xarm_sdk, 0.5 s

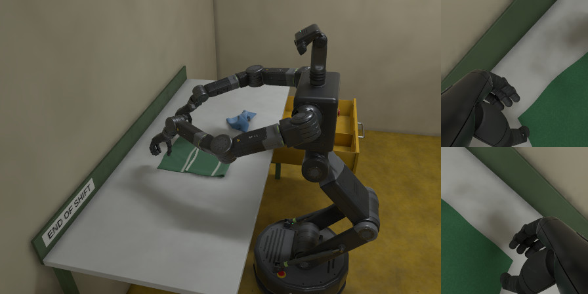R 687 -134 882, 0 1 -100, 99 10 0, 39, tips 15 20 124, 21 74 125, 4 74 125, -13 75 121, -28 77 110. L 697 113 882, 0 0 -100, -98 18 0, 40, tips 15 -19 124, 21 -74 125, 4 -75 125, -12 -75 121, -27 -77 110. Base. Camera -59 1486 1932, 26 -79 -56, -96 -29 -5
right.set_servo_cartesian([687.4, -133.7, 882.3, -179.9, -0.4, 95.9])
right.set_gripper_position(349)
right.move_thumb(14.5, 20.0, 124.1)
right.move_index(21.0, 74.5, 125.5)
right.move_middle(3.9, 74.3, 125.3)
right.move_ring(-12.7, 74.6, 121.5)
right.move_little(-27.7, 77.0, 109.6)
left.set_servo_cartesian([696.7, 112.9, 881.9, 179.9, 0.1, -100.4])
left.set_gripper_position(354)
left.move_thumb(14.9, -19.4, 124.4)
left.move_index(21.0, -74.1, 125.5)
left.move_middle(3.9, -74.6, 125.4)
left.move_ring(-12.3, -74.9, 121.5)
left.move_little(-27.4, -76.6, 109.6)
base.move(0.0, 0.0, 0.0)

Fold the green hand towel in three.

right.set_servo_cartesian([632.1, -131.0, 869.5, -181.4, 0.1, 96.6])
right.set_gripper_position(230)
right.move_thumb(15.4, 26.7, 123.1)
right.move_index(21.0, 70.3, 124.9)
right.move_middle(3.9, 71.8, 124.7)
right.move_ring(-12.7, 71.6, 121.5)
right.move_little(-27.7, 74.0, 109.6)
left.set_servo_cartesian([630.2, 111.5, 869.0, 181.4, 0.2, -95.4])
left.set_gripper_position(229)
left.move_thumb(15.5, -26.9, 123.3)
left.move_index(21.0, -69.9, 124.9)
left.move_middle(3.9, -71.2, 124.6)
left.move_ring(-12.3, -71.9, 121.5)
left.move_little(-27.4, -73.6, 109.6)
base.move(-0.1, 0.0, 0.0)
